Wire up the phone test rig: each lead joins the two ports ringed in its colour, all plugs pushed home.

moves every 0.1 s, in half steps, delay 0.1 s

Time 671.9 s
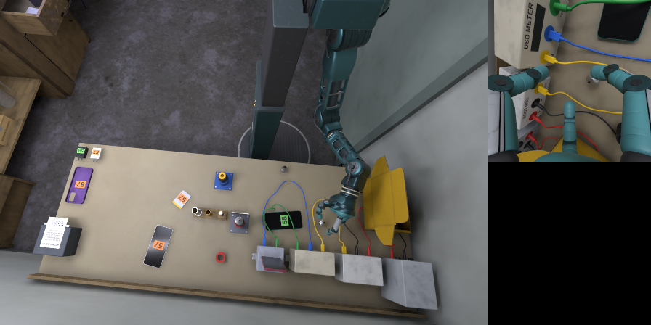C572 R582738266481584449531555578069t500457653i537521653m463521652e585721371

R475420485t500483500i515509500m484509500
R475426485t500483500i516509500m484509500
R480434487t500482500i516509500m484509500
R484452491t500484500i516509500m484509500
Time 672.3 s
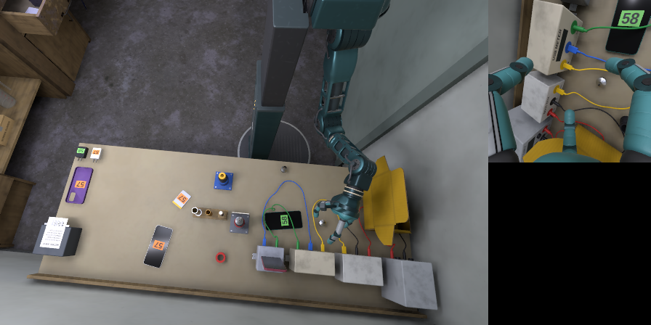C572 R577722263481584449531555578113t500435653i556532653m444532653e585718363

R490470494t500484499i515509499m485509499
R496484498t500490500
Rt500494500
R500500500t500499500
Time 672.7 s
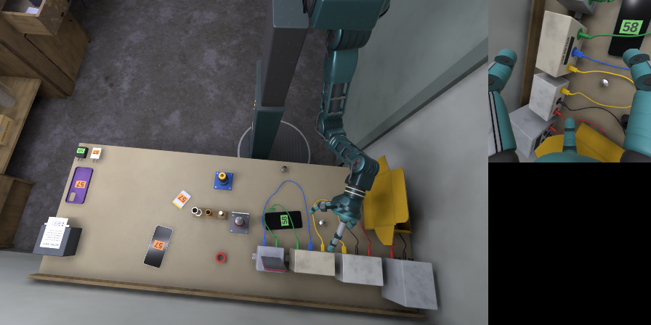C572 R575716262480584449531555578148t500416653i573542652m427542652e585715358

hold
hold
hold
hold
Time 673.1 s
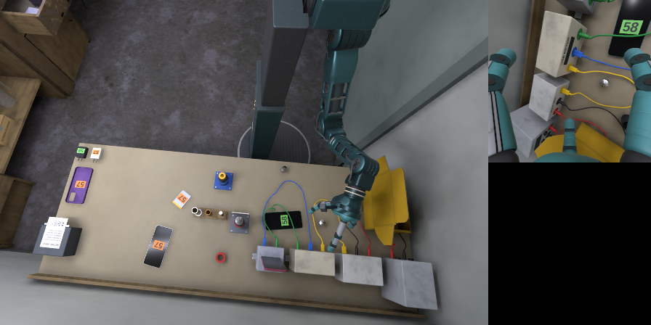C572 R575716262480584449531555578148t500416653i573542652m426542652e585715358

hold
hold
hold
hold
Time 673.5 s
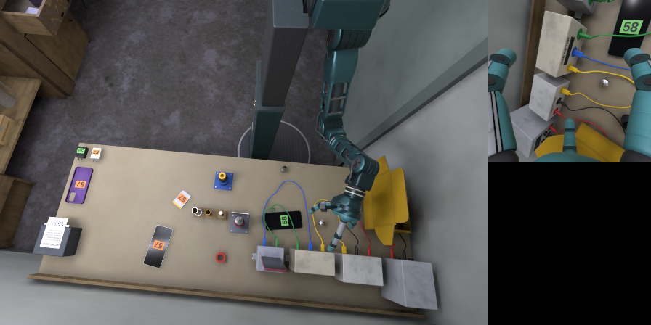C572 R575716262480584449531555578148t500416653i573542652m426542652e585715358

done
